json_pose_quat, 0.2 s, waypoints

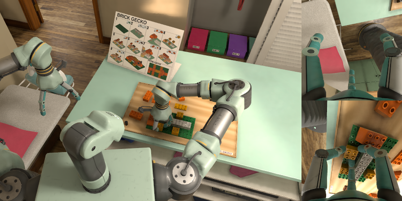R 429 -208 37, 0 2 -100, 83 -55 -1, 35, tips 0 -25 146, 23 13 146, -22 12 146. L 450 219 235, 0 0 -100, 0 -100 0, 142, tips 0 82 147, 71 -41 147, -71 -41 147. Base. Camera -209 -106 970, 65 -6 -76, -7 -100 2
{"right": {"position": [0.429, -0.208, 0.037], "rotation": [0.008, -0.881, -0.474, -0.002], "gripper": 0.035, "thumb": [0.000, -0.025, 0.146], "index": [0.023, 0.013, 0.146], "middle": [-0.022, 0.012, 0.146]}, "left": {"position": [0.450, 0.219, 0.235], "rotation": [0.000, -1.000, 0.000, 0.001], "gripper": 0.142, "thumb": [0.000, 0.082, 0.147], "index": [0.071, -0.041, 0.147], "middle": [-0.071, -0.041, 0.147]}, "base": [0.000, 0.000, 0.000]}

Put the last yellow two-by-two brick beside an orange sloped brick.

{"right": {"position": [0.429, -0.207, 0.036], "rotation": [0.008, -0.881, -0.473, -0.002], "gripper": 0.041, "thumb": [0.000, -0.028, 0.146], "index": [0.025, 0.015, 0.146], "middle": [-0.025, 0.014, 0.146]}}
